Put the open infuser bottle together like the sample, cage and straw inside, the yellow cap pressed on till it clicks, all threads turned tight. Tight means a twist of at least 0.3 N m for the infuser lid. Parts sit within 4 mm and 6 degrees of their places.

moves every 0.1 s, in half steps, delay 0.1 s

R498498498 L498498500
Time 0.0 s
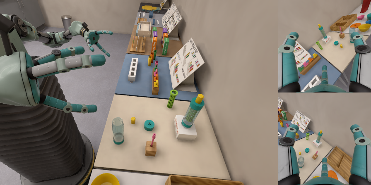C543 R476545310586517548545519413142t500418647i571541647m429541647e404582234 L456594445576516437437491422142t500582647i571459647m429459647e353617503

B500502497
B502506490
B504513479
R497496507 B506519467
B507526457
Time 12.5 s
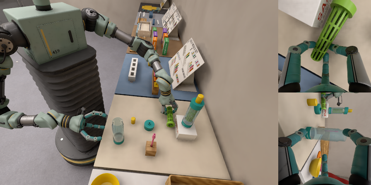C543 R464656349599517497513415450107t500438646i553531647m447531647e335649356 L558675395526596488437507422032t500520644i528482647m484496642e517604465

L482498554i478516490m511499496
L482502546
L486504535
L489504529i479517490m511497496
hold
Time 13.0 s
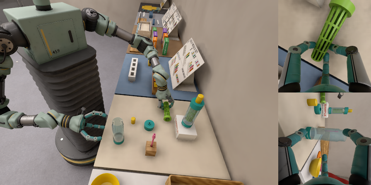C543 R464656349599517497513415450107t500438646i553531647m447531647e335649356 L555676406526596488437507422031t500520644i528482647m484496642e517604477

L496500509t500494497i484513493m508498497
Lt500498499i494504498m503500499
Lt500501500i500499500m499500500
Lt500502500i501499500m498499500
Lt500503500i502499500m497498500
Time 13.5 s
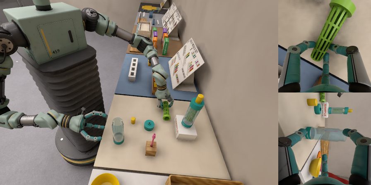C543 R464656349599517497513415450107t500438646i553531647m447531647e335649356 L555677407525596488438507422034t500521644i530480647m483496642e517604479

Lt500504501i503498500m496497501
Lt500516502i510495500m485489504
Lt500517502i509496499m484487504
Lt500514501i505499499m487488503
Lt500507501i499502500m493492502
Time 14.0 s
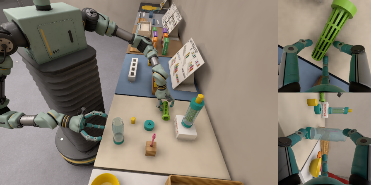C543 R464656349599517497513415450107t500438646i553531647m447531647e335649356 L555677407525596488438507422063t500538646i539476647m468485645e517604479

Lm496496501
hold
Lm498498500
L499496492501500506500
L499496482504498511500
L498496468508498519500
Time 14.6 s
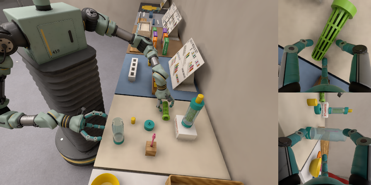C543 R464656349599517497513415450107t500438646i553531647m447531647e335649356 L555677407525596488437507422070t500543647i537478647m463479646e517604479

L496496458511496524500
L497494452512496528500
L497492454511496526500
L497494462510496522500
L497494472507498517500
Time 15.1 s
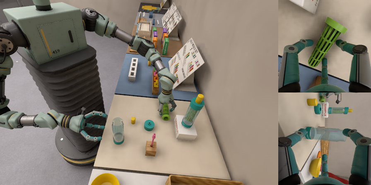C543 R464656349599517497513415450107t500438646i553531647m447531647e335649356 L554677399508600496439501421070t500543647i537478647m463478646e517601462

L497494484504498509500
hold
hold
Lt500496500i496502500m503502500
Lt500488500i489506500m510506500
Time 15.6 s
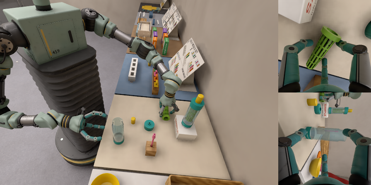C543 R463656349599517497513415450107t500438646i553531647m447531647e335649356 L554676395500600499440499420070t500543647i537478647m463478646e516600453

Lt500488500i489506500m510506500
Lt500488500i489507500m510506500
Lt500488500i489507500m510506500
Lt500501500i500500499m511506500
Lt500496498i493505497m504501499
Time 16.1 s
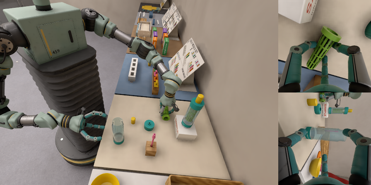C543 R463656349599517497513415450107t500438646i553531647m447531647e335649356 L554676395500600499440499420045t500529648i528483648m474486647e516600453

Lt500490495i483510492m509503495
Lt500483494i475514489m515506492
Lt500483493i474515487m518507491
Lt500486494i474518487m516503493
Lt500489495i477518489m513498496
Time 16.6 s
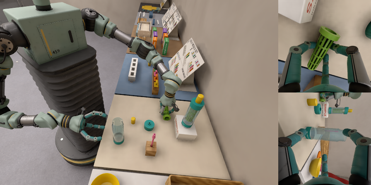C543 R464656349599517497513415450107t500438646i553531647m447531647e335649356 L554676395500600499440499420035t500522645i527482647m480494643e516600453

Li478519489m512494498
Lt500491496i478520488m512493498
hold
Li477520488m512493497
L498492500
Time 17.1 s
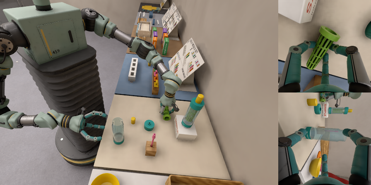C543 R464656349599517497513415450107t500438646i553531647m447531647e335649356 L554676395500600499440499420033t500521644i529483647m483494643e516600453

L496472503498500498500
L497450507495498497500t500490496i473515489m510504495
L496446519486494490500
L491458530475488484500e509510602
L487470537466484480500e500526626
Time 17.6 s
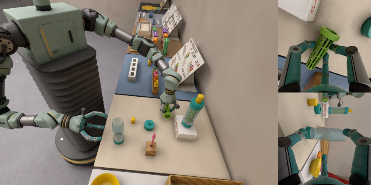C543 R464656349599517497513415450107t500438646i553531647m447531647e335649356 L554670396502600496441498419032t500521644i529482647m483495643e518597458

L485472538462484481500i476518489m512499496e490530628
L480468534460484481500
L475468531460484481500
L471466528458484482500i477519489m512498496
L466468527458486482500
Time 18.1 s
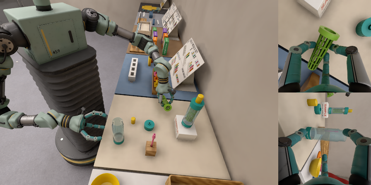C543 R464656349599517497513415450107t500438646i553531647m447531647e335649356 L551664402518594471449484415032t500521644i528482647m483496642e517603486

L462468526458486484500m513497495
L459468522458486484500
L457466520457486486500
L454468517457488486500
L459472512465492488500i476519488m511497496
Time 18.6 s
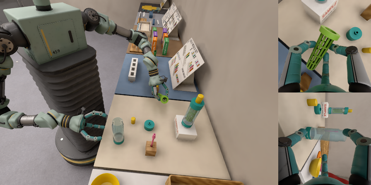C543 R464656349599517497513415450107t500438646i553531647m447531647e335649356 L544657407534577446455463418032t500521644i529483648m484496642e509606507

L466478502472496491500e460534534
L473482499478496494500e442572517
L473484497481496496500e415616502
L476484504483496495500e383648484
L471482510478494494500e352666461
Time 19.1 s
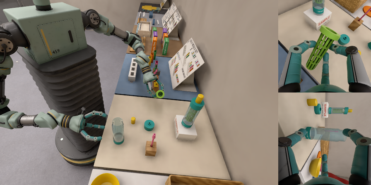C543 R464656349599517497513415450107t500438646i553531647m447531647e335649356 L537652408541562433456449426032t500521644i530483648m484495642e497617516

L468482514474492493500e345646454
L461482511472492491500m511496497e361606467
L451476507466492490500e377570485
L441476499459492489500
L442488487455492488500e371556476
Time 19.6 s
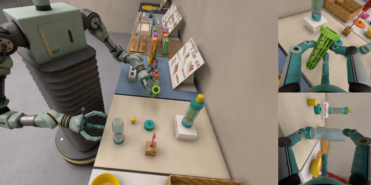C543 R463656349599517497513415450107t500438646i553531647m447531647e335649356 L530648409547546424456438435032t500521644i530484648m484495642e468644510

L453504468455494488500e375554455
L475526444455496488500
L492544424455496490500
L497548419462496491500
L495540430468498494500
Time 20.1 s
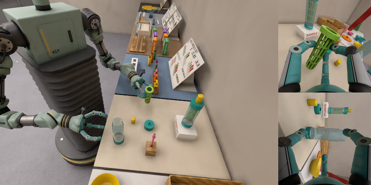C543 R463656349599517497513415450107t500438646i553531647m447531647e335649356 L522649401552515416453423457032t500521644i530484648m484495642e445654501

L491524455
L494508481491500498500
L497500496
hold
hold
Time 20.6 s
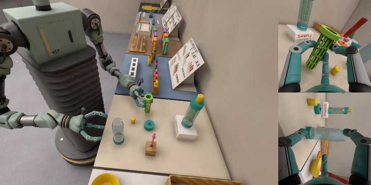C543 R463656349599517497513415450107t500438646i553531647m447531647e335649356 L521655391553502415451419468032t500521644i530484648m484495642e446656496

hold
hold
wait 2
Lt500490495i475519487m511495496
hold
L498500502495500507500
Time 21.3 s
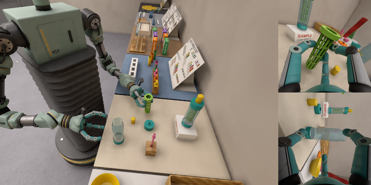C543 R463656349599517497513415450107t500438646i553531647m447531647e335649356 L521655391553502415451419468032t500520644i530484648m485494642e446656496

L500506502490500512500t500491496i472515488m509503496
L500516502
L500522502495500505500
L498526502i475517488m511500496
L498526500t500493497i482514492m508501497
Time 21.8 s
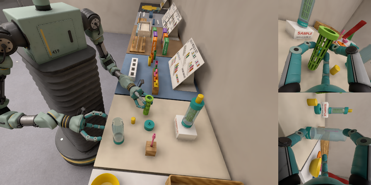C543 R463656349599517497513415450107t500438646i553531647m447531647e335649356 L521658391553501415456415471031t500520644i527481648m483497642e447655497

L498518500t500498499i494505498m503499499
L498508500t500501500i501500500m500499500
Lt500502500i502499500m498498500
Lt500503500i502499500m497497501
Lt500504500i503498500m496496501
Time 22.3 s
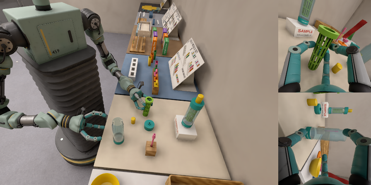C543 R463656349599517497513415450107t500438646i553531647m447531647e335649356 L521661391553501415456415471036t500522644i530480648m482497642e449655498

Lt500514501i509496499m485487503
Lt500523502i515493499m478482504
Lt500521502i511495499m480484503
Lt500513501i505498499
Lm495495500
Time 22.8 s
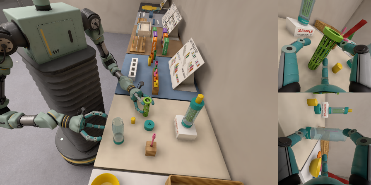C543 R463656349599517497513415450107t500438646i553531647m447531647e335649356 L521661391553501415456415471079t500546646i544474647m460479646e449655498

Lt500502500
Li500501500
Lt500501500
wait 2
L490498500
L482496501500500502500
L473488517503506507500
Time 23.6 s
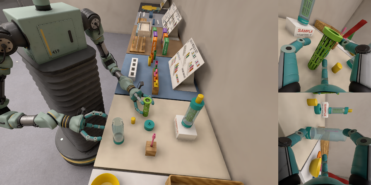C543 R464656349599517497513415450107t500438646i553531647m447531647e335649356 L521661391553501415456415471084t500550646i544475647m457475646e449655498

L469478539507512513500t500496500i496502500m504502500
L471464561510520520500t500495500m504503500
L479454569513524524500t500495500i496502500m504503500
L496448564517528525500t500495500i496502500m504502500
L514448550521532525500t500499500i499501500m501500500
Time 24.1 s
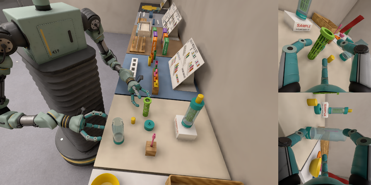C543 R463656349599517497513415450107t500438646i553531647m447531647e335649356 L515656401542513410464412470074t500545646i540477647m461478646e448651509

L531450537521534526500t500495499i493504499m507504499
L540450529521534526500t500498500i497501500m502501500
L543448520521534525500t500494499i493504499m507504499
L539448513523534524500t500501501i501500501m498499501
L531452500528526519500m498499501
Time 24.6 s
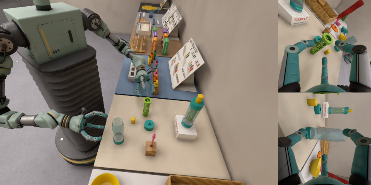C543 R464656349599517497513415450107t500438646i553531647m447531647e335649356 L521646408515533407473411464061t500539646i533481646m467481646e475632523

L520460490536514516500
L509470482542504508500i501499500
L504476479546498506500
L499480476547496503500
L499484474547496503500
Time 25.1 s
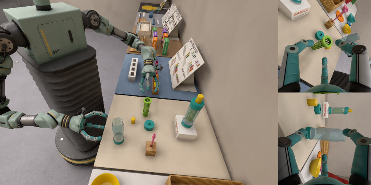C543 R464656349599517497513415450107t500438646i553531647m447531647e335649356 L525640405503559419477422442067t500542647i536479647m464480647e496616519

L497486472547496503500
L495488472548496505500
L495488472548496505500
L495488472548496505500
L492490471547498503500
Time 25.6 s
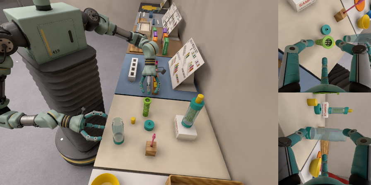C543 R464656349599517497513415450107t500438646i553531647m447531647e335649356 L525639400503584445482447417067t500542647i536479647m464480647e510608501

L492490471547498503500
L492490471547496503500
L495490472548496505500
L494492471548496505500
L495494472545496504500
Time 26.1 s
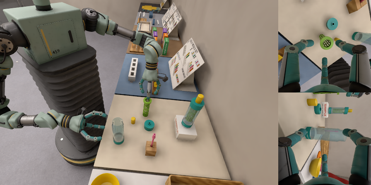C543 R464656349599517497513415450107t500438646i553531647m447531647e335649356 L524638395501597478485478404067t500542647i536479647m464480647e519597479

L494504477537498501500
L495512483525498501500
L496512491
L497506496
L498500502502500500500
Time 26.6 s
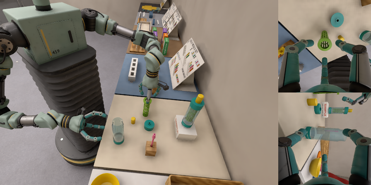C543 R463656349599517497513415450107t500438646i553531647m447531647e335649356 L523639391500600499487499401067t500542647i536479647m464480647e521590461

hold
hold
hold
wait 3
L496514501t500497499i497502499m503502499
L496530501t500492498i491505498m509505498
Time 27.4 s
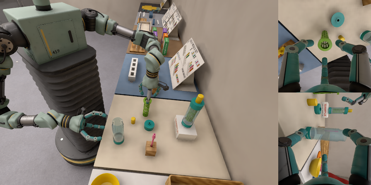C543 R463656349599517497513415450107t500438646i553531647m447531647e335649356 L523640391500600500487500401067t500542647i536479647m464480647e521589461

L496540499t500497499i496502499m504502499e496516501
L496536501t500492499i491505498m509505498e498506500
L496524501498500498500t500502501i503498501m497498501
L498512502t500499501i499501501m501501501
L498504502t500492501i493504501m507504501
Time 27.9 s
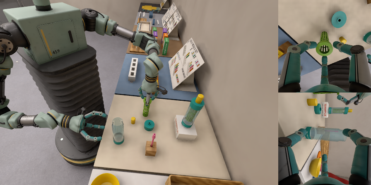C543 R464656349599517497513415450107t500438646i553531647m447531647e335649356 L523647391500600500487500401050t500534646i528484645m472484645e520592461

L498502502500500500500t500489501
Lt500498500i498501500m502501500
Lt500496497i493504497m507504497
Lt500490495i486509493m514508493
L498498500t500486495i483511492m517510492
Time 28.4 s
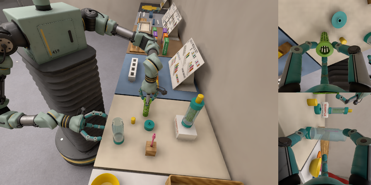C543 R463656349599517497513415450107t500438646i553531647m447531647e335649356 L523648391500600499487499401044t500530647i525485647m475485646e520592461

Li484510493
L498492500
L496466499500494500500
L491434494500488500500
L479404477500478500500
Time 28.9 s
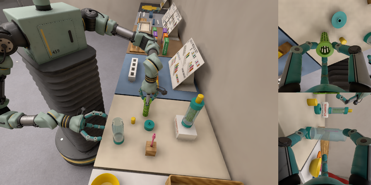C543 R464656349599517497513415450107t500438646i553531647m447531647e335649356 L523647391500600500488500401041t500530646i524486646m476486645e520592461

L464390460500470500500
L451388444500464500500
L443394436500462500500e493430420
L439400428500462500500e485432413
Re504500499 L435406425500462500500e479430410
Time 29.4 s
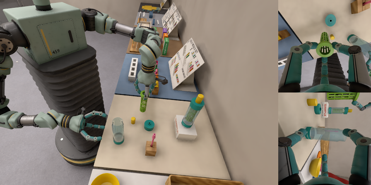C543 R463656349599517497513415450107t500438646i553531647m447531647e335649356 L515625382500600499509499400041t500530646i524486646m476486645e521579451

L432408423500462500500e470432406
L430412420500462500500
L427422418500462500500
L425430415500462500500e445442403
L422436411500464500500
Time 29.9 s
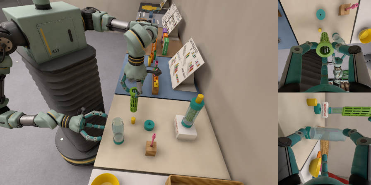C543 R463656349599517497513414450107t500438646i553531647m447531647e335648356 L501606365500600500537500407041t500530646i524486646m476486645e514564431

L424448411498464500500
L435476425498468500500
L451504446498474500500i485511493m515510493
L472516473
hold
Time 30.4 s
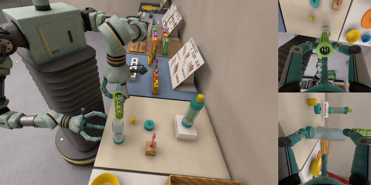C543 R463656349599517497513415450107t500438646i553531647m447531647e335649356 L486598347500600500560500420041t500530646i524486646m476486645e501557413

L498500500498498500500
hold
hold
hold
hold
hold
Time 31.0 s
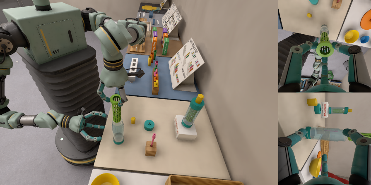C543 R463656349599517497513415450107t500438646i553531647m447531647e335649356 L484600345500600499562499422041t500530646i524486646m476486645e500558412

hold
hold
hold
L501498506
L503498507
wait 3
L497500505499500496500
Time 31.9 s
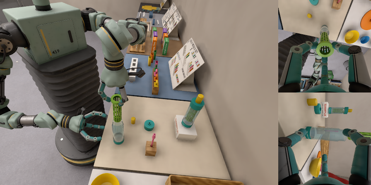C543 R463656349599517497513415450107t500438646i553531647m447531647e335649356 L485600346500600499562499422041t500530646i524486646m476486645e501558412

L495508505499500494500i486511493m514510494
L495532505499500494500e502512500
L497558505
L499588504
L499606504
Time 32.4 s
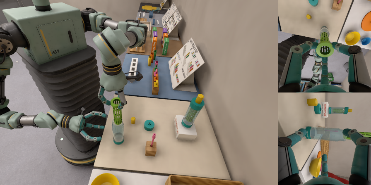C543 R463656349599517497513415450107t500438646i553531647m447531647e335649356 L484606346503600499562497422041t500530646i524486646m476487645e501560413

L501618504
L501616504
L501600504
L499578504
L499546504
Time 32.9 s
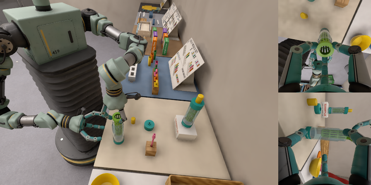C543 R463656349599517497513415450107t500438646i553531647m447531647e335649356 L484631346503600499562498422041t500530646i524486646m476487645e502577414

L499522504t500489496i489508496m511507496
Lt500496499i496503499m504502499
L499502504t500501500i501500500m499500500
Lt500502500i502499500m498499500
Lt500503500i502499500m497499500
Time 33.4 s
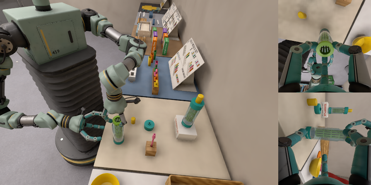C543 R463656349599517497513415450107t500438646i553531647m447531647e335649356 L484635346503600499562497422044t500532647i526486646m475486646e502581414

L500498502t500504500i503498500m497498500
Lt500507500i506496500m493496500
Lt500504500
Lt500502500
hold
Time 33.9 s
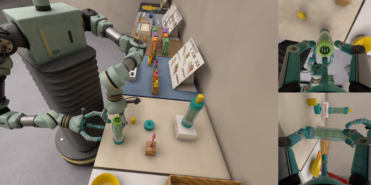C543 R463656349599517497513415450107t500438646i553531647m447531647e335649356 L484636346503600499562497422059t500538647i532482646m468482646e502582414

Li501499500m499499500
L498496502m500499501
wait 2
L501464504500494500500t500509500i508496500m493496500
L507432507500488500500
L528402517500478500500
L553404533500470500500
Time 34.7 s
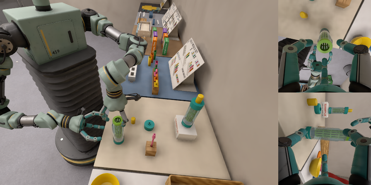C543 R463656349599517497513415450107t500438646i553531647m447531647e335649356 L485629346503600499565497424075t500546647i539478646m461477647e502578414

L583438549498464502500
L603484560498462502500
L610532563500462502500
L605560559500462502500
L596582555500462502500e524564552
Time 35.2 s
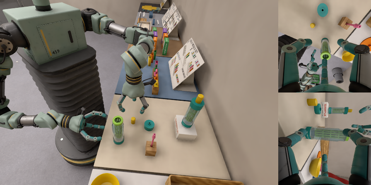C543 R463656349599517497513415450107t500438646i553531647m447531647e335649356 L504622356502600499583498444078t500547647i541477646m460477647e510572425

L587594551500462502500e515574548
L576604545500462500500e508572541
L569610540500462500500e502562532
L557618534500464500500
L546622528500464500500
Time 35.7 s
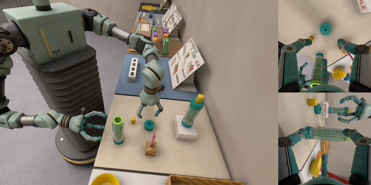C543 R463656349599517497513415450107t500438646i553531647m447531647e335649356 L522644366501600500595499470078t500547647i541477646m460477647e514586435

L530612519500468500500
L516590511500474500500
L505552505
L498522502498494498500
L498502502498498498500
